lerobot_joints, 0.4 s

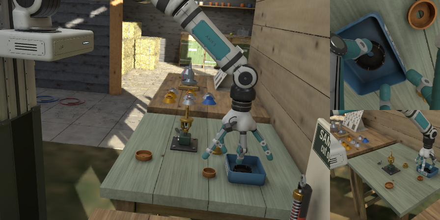R joints 2 75 57 0 48 -107, 742 -28 68, 0 0 -100, -26 96 -1, 67, tips 0 -41 147, 104 -34 137, 24 33 147, -25 34 146, -101 -33 138. Torso joints 860. Base. Camera 669 -966 483, -16 94 -30, 98 19 6
{"j1.pos": 2.3, "j2.pos": 75.1, "j3.pos": 56.6, "j4.pos": -0.3, "j5.pos": 47.9, "j6.pos": -107.4, "grip.pos": 42, "thumb_x.pos": 0.0, "thumb_y.pos": -41.4, "thumb_z.pos": 146.7, "index_x.pos": 104.0, "index_y.pos": -33.7, "index_z.pos": 137.0, "middle_x.pos": 23.9, "middle_y.pos": 33.2, "middle_z.pos": 146.5, "ring_x.pos": -24.5, "ring_y.pos": 33.9, "ring_z.pos": 146.4, "little_x.pos": -100.8, "little_y.pos": -32.6, "little_z.pos": 138.5, "t1.pos": 860.3, "forward.pos": 0.0, "left.pos": 0.0, "turn_left.pos": 0.0}

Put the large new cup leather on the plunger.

{"j1.pos": 2.1, "j2.pos": 62.8, "j3.pos": 83.0, "j4.pos": -0.4, "j5.pos": 34.0, "j6.pos": -107.1, "grip.pos": 42, "thumb_x.pos": 0.0, "thumb_y.pos": -41.4, "thumb_z.pos": 146.6, "index_x.pos": 109.5, "index_y.pos": -35.8, "index_z.pos": 132.6, "middle_x.pos": 24.1, "middle_y.pos": 33.3, "middle_z.pos": 146.5, "ring_x.pos": -24.7, "ring_y.pos": 34.0, "ring_z.pos": 146.3, "little_x.pos": -112.2, "little_y.pos": -36.2, "little_z.pos": 129.3, "t1.pos": 860.2, "forward.pos": 0.0, "left.pos": 0.1, "turn_left.pos": 0.0}
